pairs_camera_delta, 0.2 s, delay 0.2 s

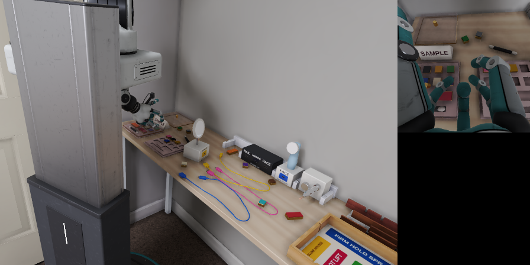R -222 -50 1383, 49 42 76, -10 90 -43, 93, tips 0 -124 124, 35 -12 147, 11 15 147, 12 -17 93, -29 -10 147. Base. Camera 625, 9 -91 -42

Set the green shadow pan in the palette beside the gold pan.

position x=+0 y=+0 z=+0 thumb thumb_x=+0 thumb_y=+1 thumb_z=+0 index index_x=-1 index_y=+0 index_z=+0 middle middle_x=+1 middle_y=+0 middle_z=+0 ring ring_x=+0 ring_y=+0 ring_z=+1 little little_x=+0 little_y=+0 little_z=+0 | base forward=+3 left=+8 turn_left=+0.0
